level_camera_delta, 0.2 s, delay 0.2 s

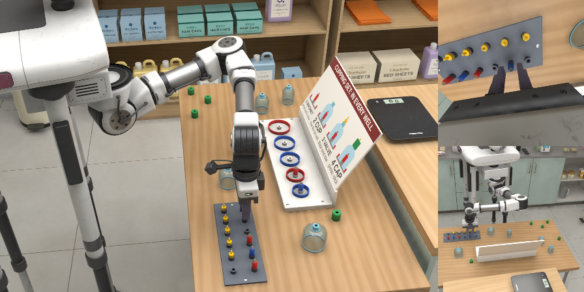R 51 944 953, 0 100 0, -9 0 100, 26. Base. Camera 991, -1 61 79, 100 2 0

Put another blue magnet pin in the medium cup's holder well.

R500512500500500500474
